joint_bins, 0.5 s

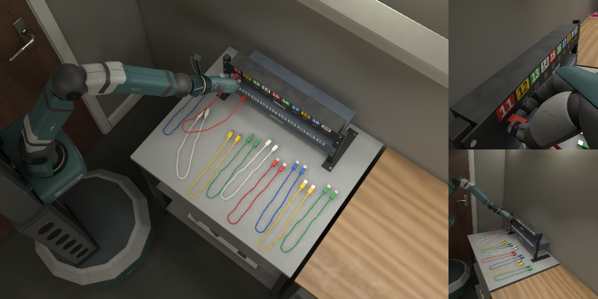R joints 21 29 102 -8 62, 712 -216 1010, 69 31 -66, 40 -92 -1, 0, tips 17 38 123, 15 61 126, 7 45 63. Torso joints 573. Base. Camera 111 -866 2480, 25 30 -92, 75 -67 -1

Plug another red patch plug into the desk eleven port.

134 123 135 126 128 0 125 100 143 120 162 148 128 128 128 128 128 128 129
